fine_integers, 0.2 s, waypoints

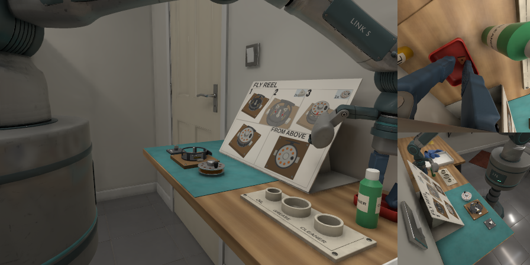R 574 -464 19, -1 8 -100, -46 88 8, 19. Base. Camera -20 -566 248, 68 71 -18, 73 -69 0
57352,-46440,1884,-7509,30413,1324,1941,0,0,0

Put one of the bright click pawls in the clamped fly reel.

57415,-46498,3087,-7531,30412,1330,2964,0,-3,0
